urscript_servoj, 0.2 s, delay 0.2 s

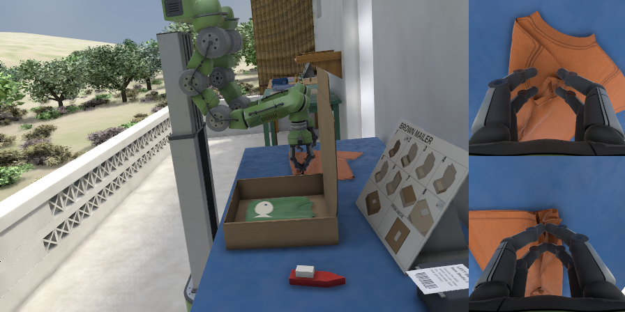R joints 3 -35 52 86 134 129 -49, 370 -212 57, 0 0 -100, -100 0 0, 0, tips 18 -9 147, 18 5 148, -18 5 147, -18 -4 147. L joints -17 -18 34 90 50 -134 -96, 398 97 51, 0 0 -100, 96 29 0, 30, tips 18 23 147, 18 -23 146, -18 -23 147, -18 23 147. Torso joints 778. Base. Camera 337 -1742 544, -14 95 -26, 99 12 -12
servoj([0.0473, -0.6190, 0.9051, 1.5063, 2.3316, 2.2456, -0.8542]) # right
rq_move(255) # right
set_thumb([0.018, -0.009, 0.147]) # right
set_index([0.018, 0.005, 0.148]) # right
set_middle([-0.018, 0.005, 0.147]) # right
set_ring([-0.018, -0.004, 0.147]) # right
servoj([-0.3032, -0.3180, 0.5956, 1.5710, 0.8696, -2.3371, -1.6766]) # left
rq_move(194) # left
set_thumb([0.018, 0.023, 0.147]) # left
set_index([0.018, -0.023, 0.146]) # left
set_middle([-0.018, -0.023, 0.147]) # left
set_ring([-0.018, 0.023, 0.147]) # left
set_torso([0.778])
set_base([0.000, 0.000, 0.0000])

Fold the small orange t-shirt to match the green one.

set_thumb([0.018, 0.021, 0.129]) # right
set_index([0.018, -0.038, 0.115]) # right
set_middle([-0.018, -0.034, 0.117]) # right
set_ring([-0.018, 0.035, 0.117]) # right
servoj([-0.3003, -0.3384, 0.6362, 1.5335, 0.8557, -2.3166, -1.4029]) # left
set_index([0.018, -0.023, 0.147]) # left
